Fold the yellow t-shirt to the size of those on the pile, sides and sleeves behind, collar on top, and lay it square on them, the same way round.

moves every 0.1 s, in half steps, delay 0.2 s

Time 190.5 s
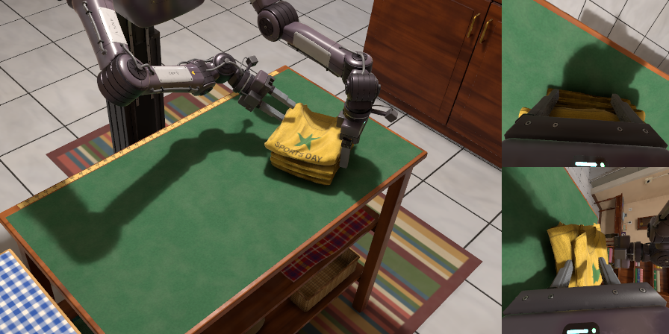C544 R539756574586546477542411481049e441697527 L581770550503600498459500409100e531714624

R499502504
L504498501
L512496498
L520490496
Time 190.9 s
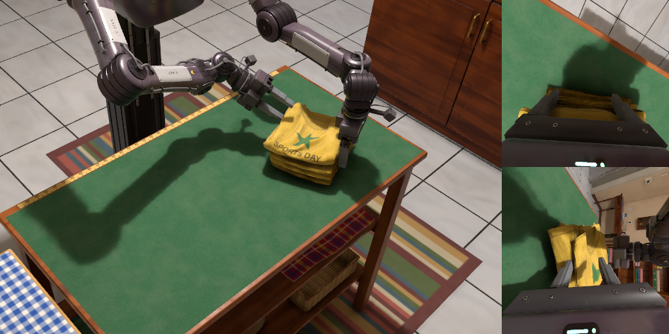C544 R538755574586546477542411481049e441697527 L580770550503600498459500409100e531715625

L522486495499500496500
L521478493
L517474494497500497500
L510474499
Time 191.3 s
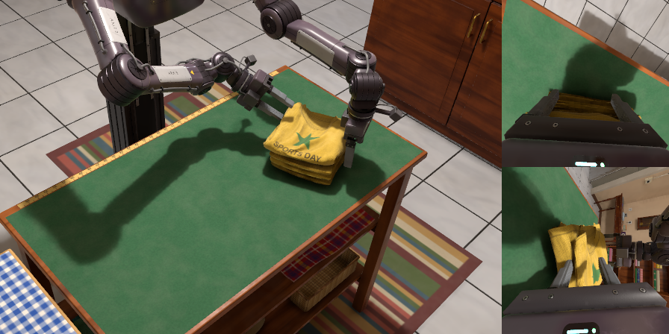C544 R538755574586546477542411481049e441697527 L584768548504600498459500409100e534711623

L503480503
hold
L499496503
hold
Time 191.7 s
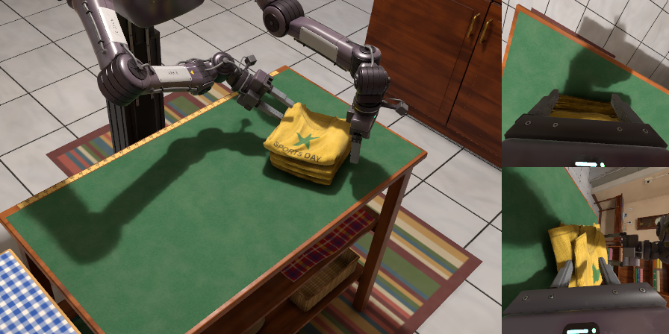C544 R538755574586546477542411481049e441697527 L587763547506600497459500409100e535709622

hold
L491496505499502498500
L485494507
L480496511
L478498511
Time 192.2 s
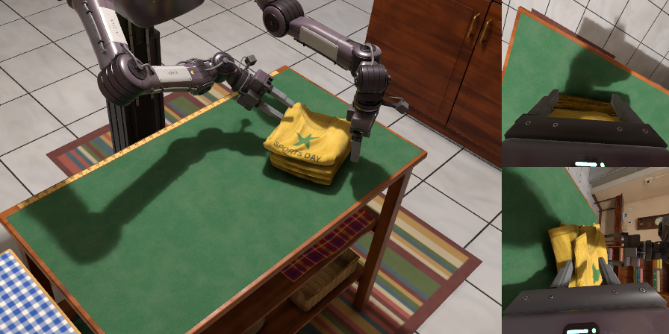C544 R538755574586546477542411481049e441697527 L586762547506600497459500409100e534710622

L479498513
L479498513
L478500511
L478500511
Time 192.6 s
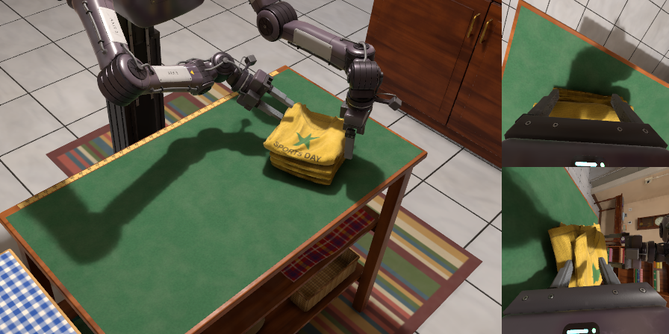C544 R538755574586546477542411481049e441697527 L582761549507600497458500409100e530714623

L482498510
L484498509
L488500508
L492500507
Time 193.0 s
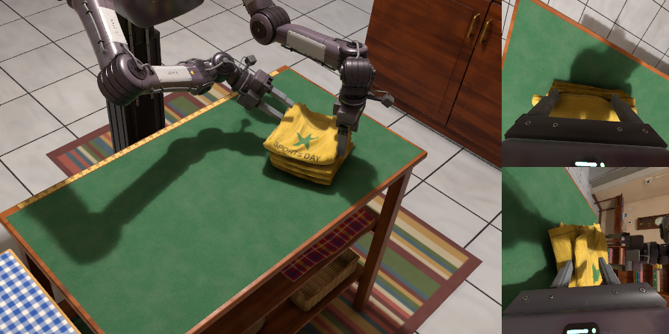C544 R538755574586546477542411481049e441697527 L578761551507600497458500409100e526718624

hold
hold
hold
L504500501
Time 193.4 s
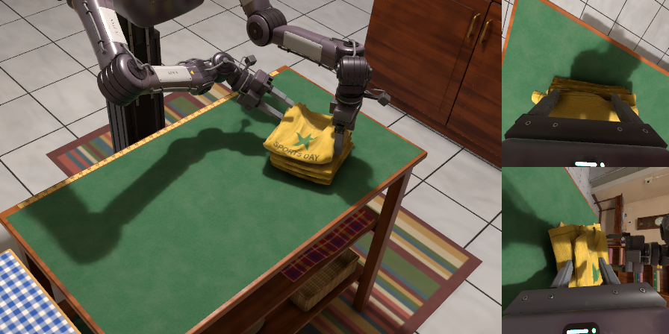C544 R538755574586546477542411481049e441697527 L576761552507600497458500409100e524719624

L510500499502498499500
L516500497
L519500494497500497500
L521498493496500493500
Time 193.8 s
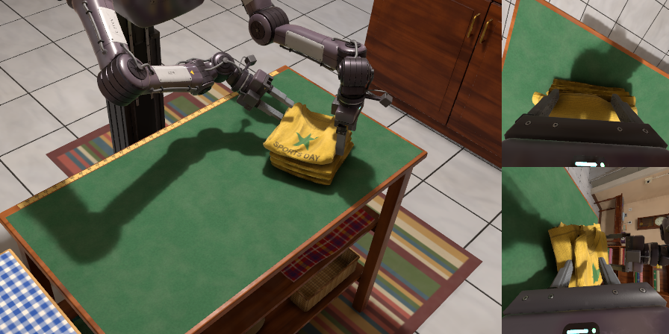C544 R538755574586546477542411481049e441697527 L577761551507600498459501409100e526718624

L522496495497500492500
L520492496496500495500
L514492497496500495500
L506496500
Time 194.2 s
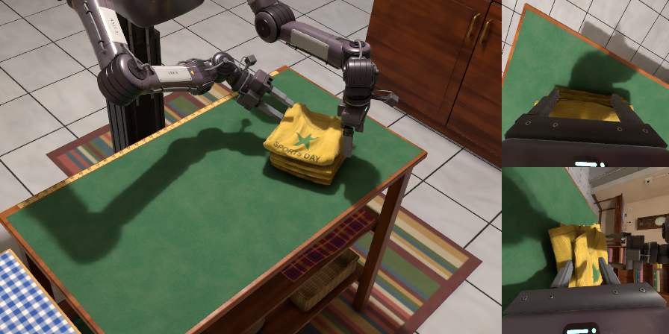C544 R538755574586546477542411481049e441697527 L582760549511599496459501409100e530715624

hold
hold
hold
L499498504
R501504502 L499494504
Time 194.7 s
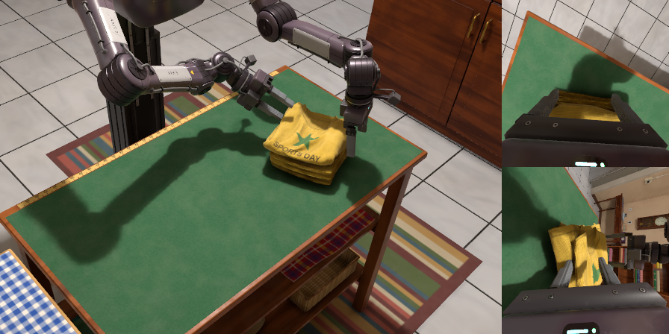C544 R538755574586546477542411481049e441697527 L584759548513599495459501409100e531715625

Re489486493 L499488503e499480492
Re491478497 L499482503e502470493
Re491478499 L499478503e502466493
Re491478499 L499474504e502464493
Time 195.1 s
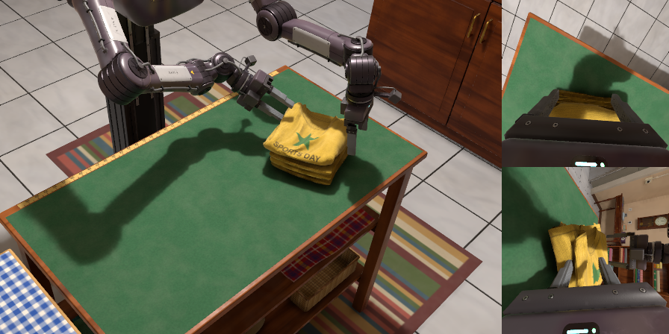C544 R539755574586546477542411481049e441697527 L584757548513599495459500409100e531714625

Re494474500 L499468504e501460491
Re492474503 L499464503e501456491
Re492474503 L499462503e501452491
Re493472504 L497460503e501452491
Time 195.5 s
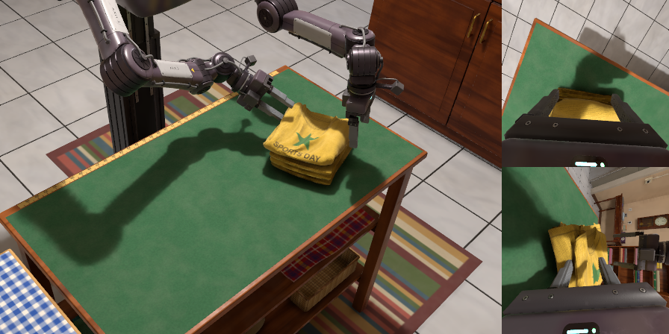C544 R539756574586546477542411481049e442692529 L584750548513599495459501409100e531707625

Re493472504 L499460504e501452491
Re491474505 L499460504e501452491
Re491474505 L499462504e501452491
Re493474504 L499464503e501452491
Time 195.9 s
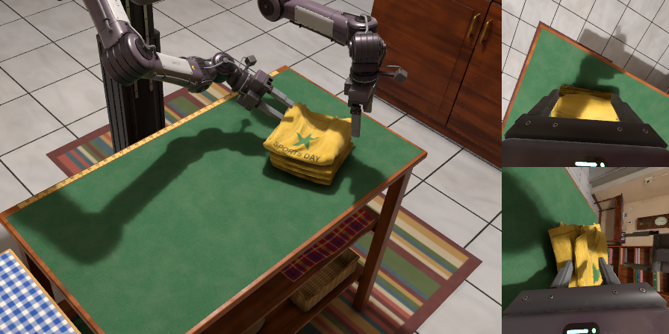C544 R539756574586546477542411481049e444687532 L584741548513599495459500409100e531699625

Re493474504 L499468503e502454493
Re491478503 L499470504e501460491
Re492482501 L499476504e501466491
Re491484497 L499480504e501472491
